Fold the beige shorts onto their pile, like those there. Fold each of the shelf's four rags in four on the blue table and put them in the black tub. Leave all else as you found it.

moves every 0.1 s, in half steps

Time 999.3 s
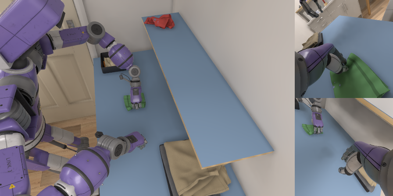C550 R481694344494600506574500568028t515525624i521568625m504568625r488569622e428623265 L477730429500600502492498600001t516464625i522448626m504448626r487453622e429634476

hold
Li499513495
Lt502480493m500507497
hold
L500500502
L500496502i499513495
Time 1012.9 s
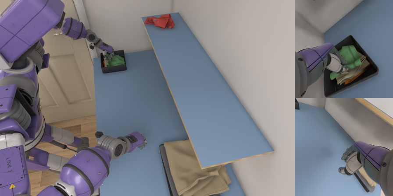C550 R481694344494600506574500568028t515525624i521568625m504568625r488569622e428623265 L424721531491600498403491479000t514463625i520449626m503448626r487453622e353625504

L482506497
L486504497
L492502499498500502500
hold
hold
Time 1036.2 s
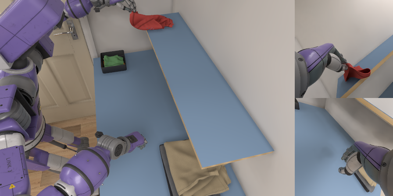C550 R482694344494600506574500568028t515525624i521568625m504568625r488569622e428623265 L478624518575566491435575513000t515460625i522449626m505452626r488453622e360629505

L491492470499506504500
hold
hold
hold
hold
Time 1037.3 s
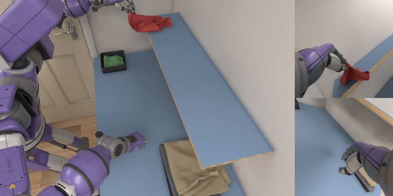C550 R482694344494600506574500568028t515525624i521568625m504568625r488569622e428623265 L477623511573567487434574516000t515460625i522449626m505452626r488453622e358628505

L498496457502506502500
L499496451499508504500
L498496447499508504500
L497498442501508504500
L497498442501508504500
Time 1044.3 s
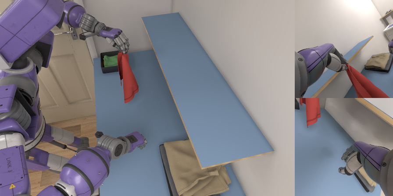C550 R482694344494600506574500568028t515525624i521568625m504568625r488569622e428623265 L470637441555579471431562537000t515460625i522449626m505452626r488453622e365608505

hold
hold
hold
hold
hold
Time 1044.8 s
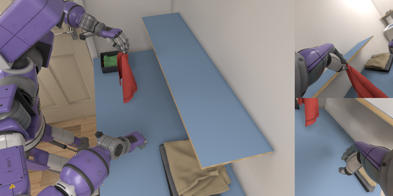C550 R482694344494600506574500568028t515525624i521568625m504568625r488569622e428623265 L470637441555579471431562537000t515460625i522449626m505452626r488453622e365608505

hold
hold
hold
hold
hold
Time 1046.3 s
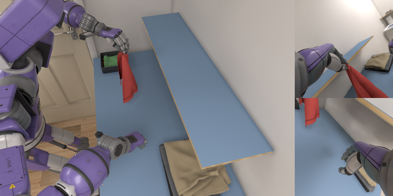C550 R482694344494600506574500568028t515525624i521568625m504568625r488569622e428623265 L470637441555579471431562537000t515460625i522449626m505452626r488453622e365608505

hold
hold
hold
hold
hold
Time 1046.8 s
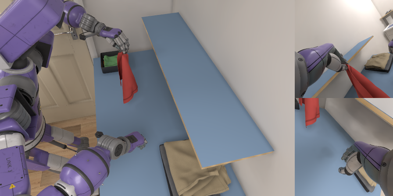C550 R482694344494600506574500568028t515525624i521568625m504568625r488569622e428623265 L470637441555579471431562537000t515460625i522449626m505452626r488453622e365608505

hold
hold
hold
hold
hold
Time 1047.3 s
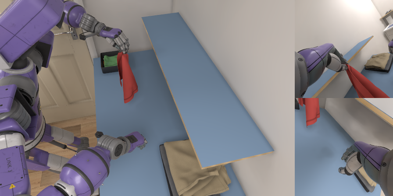C550 R482694344494600506574500568028t515525624i521568625m504568625r488569622e428623265 L470637441555579471431562537000t515460625i522449626m505452626r488453622e365608505

hold
hold
hold
hold
hold
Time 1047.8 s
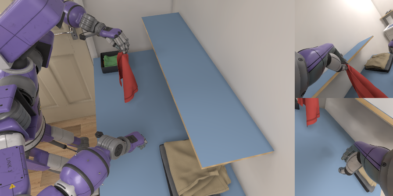C550 R482694344494600506574500568028t515525624i521568625m504568625r488569622e428623265 L470637441555579471431562537000t515460625i522449626m505452626r488453622e365608505

hold
hold
R497496507504504503500t500501500i500499500m500499500r500499500
R491494515509508506500
R486490522513512507500
R482488529517514507500
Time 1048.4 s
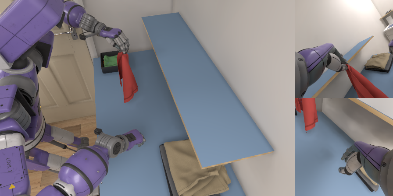C550 R479692348491599514578498562026t515526624i521568625m504567625r488568622e427623265 L470637441555579471431562537000t515460625i522449626m505452626r488453622e365608505

R479488535521514508500
R476488540522516510500
R476486542522518510500
R475488544522518510500
R477490547522518510500
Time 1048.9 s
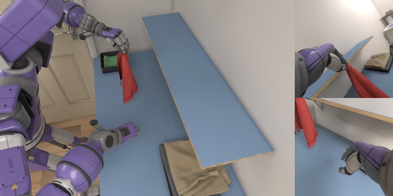C550 R473688360486592536588494548026t515526624i521567625m504567625r488568622e428625265 L470637441555579471430562537000t515460625i522449626m505452626r488453622e365608505

R477492549522518510500
R476494551523516508500
R476496552523516508500
R478496553522518510500
R478498555522518510500
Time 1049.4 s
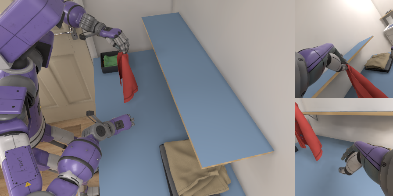C550 R467687375486581557595494532026t515526624i521567625m504567625r488568622e433630268 L470637441555579471430562537000t515460625i522449626m505452626r488453622e365608505

R477502559523518508500e529538528
R476504563523520506500
R476504563522520504500
R476502565520520502500
R475502567520520502500
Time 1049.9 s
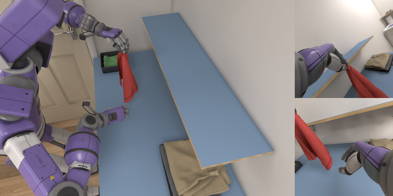C550 R460687393495568573599493513026t515526624i521567625m504567625r488568622e440645279 L470637440555579472430562537000t515460625i522449626m505452626r488453622e365608505

R475504567520518502500e521574563
R475504567520518502500e515574570
R475504567520518502500e506578576
R475506569520518502500e497578581
R479506569518518501500e490572584
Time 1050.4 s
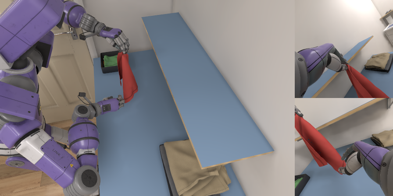C550 R454687412507553585600495495026t515526624i521567625m504567625r488568622e443666298 L470637440555579472430562537000t515460625i522449626m505452626r488453622e365608505

R486506566514516501500e489562579
R493506560513512498500e489548571
R497506548511510498500e490534555
R500504535508506500500
R501504518
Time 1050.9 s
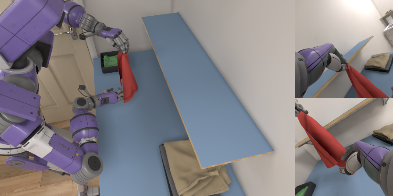C550 R453688426515544588599495485026t515526624i521567625m504567625r488568622e440678315 L470637441555579471430562537000t515460625i522449626m505452626r488453622e365608505

hold
hold
R500498500500502500500
hold
hold
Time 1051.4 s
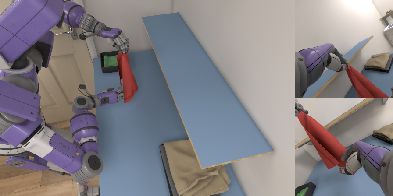C550 R454688426516544588599495484026t515526624i521567625m504567625r488568622e440678316 L470637441555579471431562537000t515460625i522449626m505452626r488453622e365608505

R504502501
R510502502
R515502505
R517504507
R518506512
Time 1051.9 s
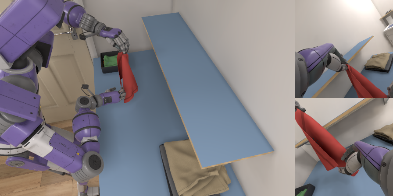C550 R457689427516544588599495484026t515526624i521567625m504567625r488568622e441678316 L470637441555579471430562537000t515460625i522449626m505452626r488453622e365608505

R520504514
R517504515
R515506515e512494514
R511504518
R507502520
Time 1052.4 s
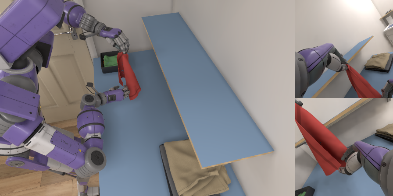C550 R461690432516544588599495484026t515526624i521567625m504567625r488568622e443677320 L470637441555579471430562537000t515460625i522449626m505452626r488453622e365608505

R505502517
R502502513
hold
hold
hold
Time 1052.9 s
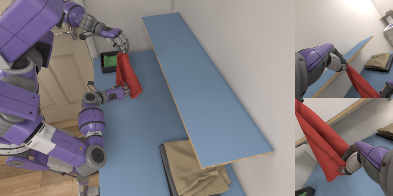C550 R461691434516544588599495484026t515526624i521567625m504567625r488568622e443678323 L470637441555579471431562537000t515460625i522449626m505452626r488453622e365608505

hold
hold
hold
hold
hold
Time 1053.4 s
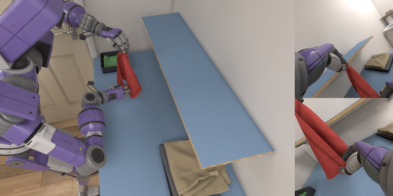C550 R461691434516544588599495484026t515526624i521567625m504567625r488568622e443678323 L470637441555579471431562537000t515460625i522449626m505452626r488453622e365608505

hold
hold
hold
hold
hold
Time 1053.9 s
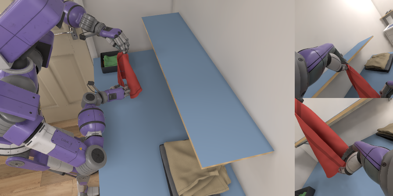C550 R461691434516544588599495484026t515526624i521567625m504567625r488568622e443678323 L470637441555579471431562537000t515460625i522449626m505452626r488453622e365608505

hold
hold
hold
hold
hold
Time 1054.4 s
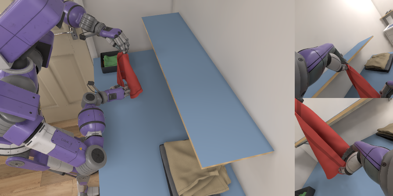C550 R461691434516544588599495484026t515526624i521567625m504567625r488568622e443678323 L470637441555579471431562537000t515460625i522449626m505452626r488453622e365608505

hold
hold
hold
hold
hold
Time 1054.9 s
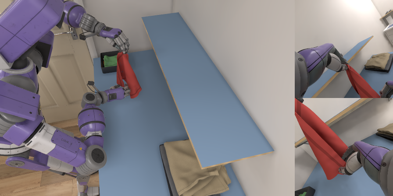C550 R461691434516544588599495484026t515526624i521567625m504567625r488568622e443678323 L470637441555579471431562537000t515460625i522449626m505452626r488453622e365608505

hold
R500500500500496500500
R502500500500492500500
R502500502500490500500
R502500502500488500500
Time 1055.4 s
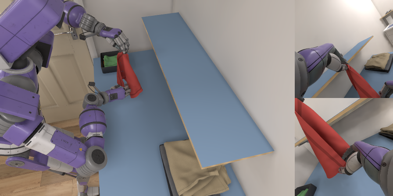C550 R461691434511544589599495490026t515526624i521567625m504567625r488568622e444676321 L470637440555579471431562537000t515460625i522449626m505452626r488453622e365608505

R502500502500484500500
R502500502500484500500
R500500502500484500500
R500500502500482500500e517478485
R500500502500484500500
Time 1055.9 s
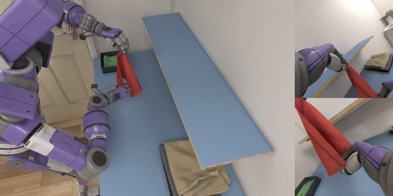C550 R461691435497544590600495506026t515526624i521567625m504567625r488568622e447672317 L470637441555579471431562537000t515460625i522449626m505452626r488453622e365608505

R500498502500484500500
R500500500500484500500
R500500500500486500500
R500500500500490500500
R500500500500492500500
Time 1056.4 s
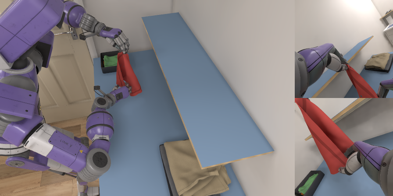C550 R460691435486544589598495518026t515526624i521567625m504567625r488568622e450668314 L470637441555579471431562537000t515460625i522449626m505452626r488453622e365608505

hold
hold
hold
hold
hold
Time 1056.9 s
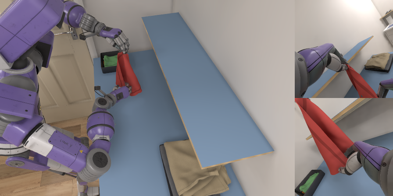C550 R460691435485544589598495519026t515526624i521567625m504567625r488568622e450667314 L470637441555579471431562537000t515460625i522449626m505452626r488453622e365608505

hold
hold
hold
hold
hold
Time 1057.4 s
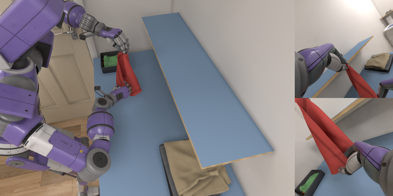C550 R460691435485544589598495519026t515526624i521567625m504567625r488568622e450667314 L470637441555579471431562537000t515460625i522449626m505452626r488453622e365608505

hold
hold
hold
hold
hold
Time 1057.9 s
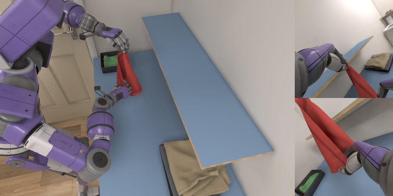C550 R460691435485544589598495519026t515526624i521567625m504567625r488568622e450667314 L470637441555579471431562537000t515460625i522449626m505452626r488453622e365608505

hold
hold
hold
hold
hold
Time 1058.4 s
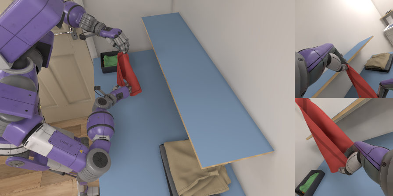C550 R460691435485544589598495519026t515526624i521567625m504567625r488568622e450667314 L470637441555579471431562537000t515460625i522449626m505452626r488453622e365608505

hold
hold
hold
hold
hold
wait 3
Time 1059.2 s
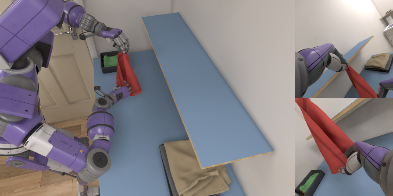C550 R460691435485544589598495519026t515526624i521567625m504567625r488568622e450667314 L470637441555579471431562537000t515460625i522449626m505452626r488453622e365608505

hold
hold
hold
hold
hold
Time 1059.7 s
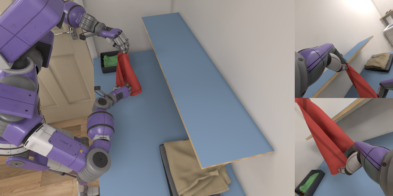C550 R460691435485544589598495519026t515526624i521567625m504567625r488568622e450667314 L470637441555579471431562537000t515460625i522449626m505452626r488453622e365608505

hold
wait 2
Rt500505500i500495500m500496500r500495500
hold
Rt500505500i500495500m500496500r500495500
Rt500505500i500495500m500496500r500495500
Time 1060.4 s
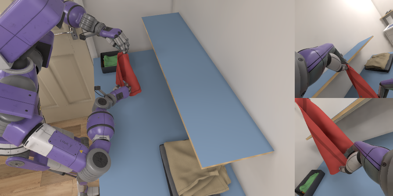C550 R460691435485544589598495519017t515531625i521563625m504563625r488564622e450667314 L470637441555579471431562537000t515460625i522449626m505452626r488453622e365608505

Rt500504500i500495500m500496500r500495500
Rt500505500i500495500m500495500r500495500
Rt500505500i500495500m500495500r500495500
Rt500505500i500495500m500495500r500495500
Rt500505500i500494500m500495500r500495500
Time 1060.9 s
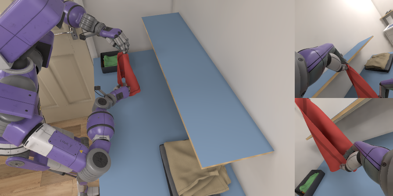C550 R460691435485544589598495519003t515538625i521555626m504556625r488556622e450667314 L470637441555579471431562537000t515460625i522449626m505452626r488453622e365608505

Rt500505500i500494500m500495500r500495500
Rt500506500i500494499m500495500r500495500
Rt500507499i500494498m500495500r500495500
Rt500506499m500494500r500496500
Rt501508497i499494498m500498499
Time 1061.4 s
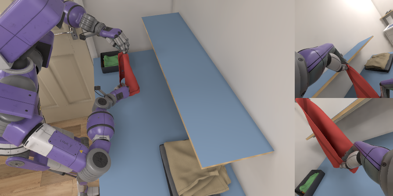C550 R460691435485544589598495519000t515539626i522551626m504551626r488548622e450667314 L470637441555579471431562537000t515460625i522449626m505452626r488453622e365608505

Rt501514495i498491497m500497498
Rt502520493i498488496m500496497
R502500500i498488495
hold
R502498500
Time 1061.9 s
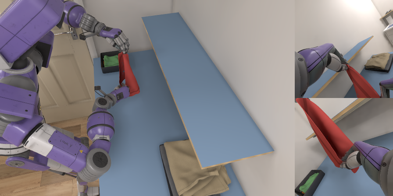C550 R461691435485544589598495519000t514541625i521551626m503550626r488547622e450667314 L470637441555579471431562537000t515460625i522449626m505452626r488453622e365608505

R502498498
hold
R502500500
R502500500
R502500500
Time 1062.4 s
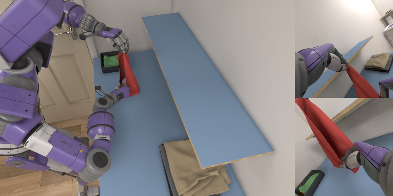C550 R461690435485544589598495519000t514541625i521551626m503550626r488547622e450667314 L470637441555579471431562537000t515460625i522449626m505452626r488453622e365608505

hold
hold
hold
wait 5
R505498493498500500500 L498500502500498502500
R511498486496500499500e510480490 L495500503499496504500
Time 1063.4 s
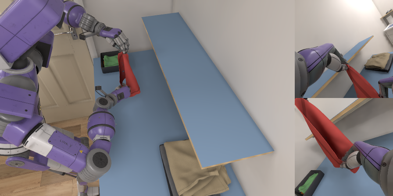C550 R462690434485545588598495519000t514541625i521551626m503550626r488547622e451666313 L470637441554579472430561536000t515460625i522449626m505452626r488453622e365608505

R516496479494500497500 L493500503501494504500
R521494473491500496500 L493500505501492504500
R524494470489500496500 L492500509501492506500
R526492468489500496500 L490502508501490506500
R526490468491500496500 L491502506501490506500
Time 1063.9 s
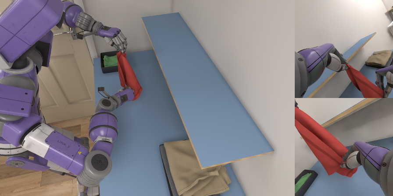C550 R468689426487553584598493520000t514541625i521551626m503550626r488547622e454658308 L467637443552582477424557531000t515460625i522449626m505452626r488453622e363610505

R527490466489498496500e513458476 L493502507502490509500
R525490466487498495500e515454476 L495502507502490509500
R523488466487500495500e510458478 L495504505502488509500
R518488467485500493500e510458479 L497506504500488508500
R521484465483500493500 L500504502500488508500
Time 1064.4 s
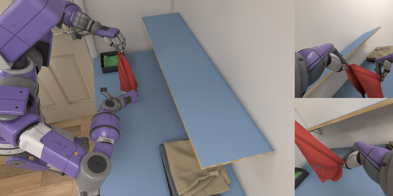C550 R474686417489564576597491521000t514541625i521552626m503550626r488547622e457647301 L466638444548586483417551523000t515460625i522449626m505452626r488453622e363609505

R518484467481500492500 L500506500500488510500
R516482468481500490500 L502508500498486510500
R516480468479500490500 L504510501499486508500
R516478470479500492500 L506510501499488508500
R514478470479500492500 L508514501498488510500
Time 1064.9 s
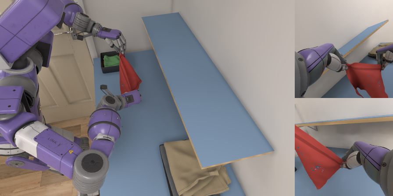C550 R479681407495577563596487523000t514541625i521552626m503550625r488547622e458636297 L467641445542590487411543512000t515460625i522449626m505452626r488453622e367603504

R514478470479500490500e505450495 L508514501498488510500
R513476472479500490500e505452497 L508516501498488510500
R511474476479500492500 L508516501499488508500
R511476476479502492500 L508518501498486510500
R512478478481502490500 L506518501498486510500
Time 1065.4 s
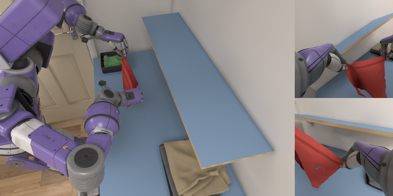C550 R483675399503588548595483525000t514541625i521552626m503550625r488547622e459624296 L469646445535593490406535500000t515460625i522449626m505452626r488453622e374597502

R512476480481502490500 L506520501499488508500
R510476479481502490500 L506520499497488507500
R510476481479502490500 L507522497495486507500
R510476481479504490500 L509522496495486507500
R510474481479504490500e504464511 L509524494496488509500
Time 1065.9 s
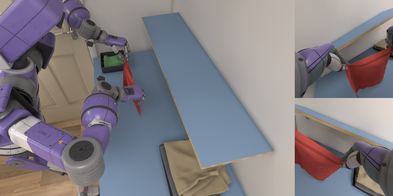C550 R486669393513594531594479526000t514542625i521552626m503550625r488547622e460616297 L470652445529595490405528487000t515459625i522449626m505452626r488453622e382593500

R509474483481502490500e502464511 L508526491496488509500
R509474485481502490500 L508528491495488507500
R507474485481504492500 L508528489495488505500
R507476487481504492500 L508528489495488507500
R506476489483502491500 L508526487497488507500
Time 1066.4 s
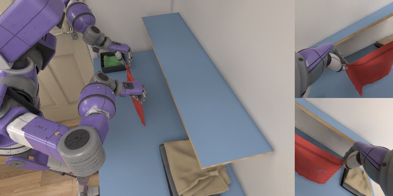C550 R488662388521597513593476528000t514542625i521552626m503550626r488547622e460608300 L472659442523597489405520475000t515459625i522449626m505452626r488453622e392591497

R506482491487502493500 L508522489497490506500
R503486494491502494500 L505516493498494502500
R502492498494500497500
L500502498
L500500498500500502500
